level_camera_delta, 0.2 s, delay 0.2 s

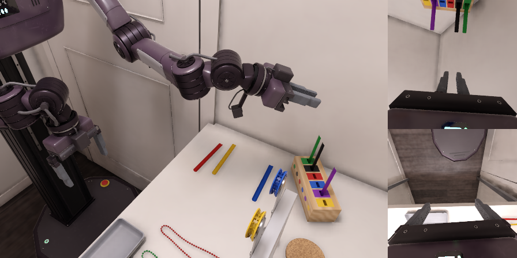R -284 539 471, 13 99 -8, 50 0 87, 110. L 259 360 507, 94 34 -2, 3 0 100, 18. Camera 663, -1 66 75, 100 1 0

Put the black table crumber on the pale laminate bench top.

R500537500 L500536500
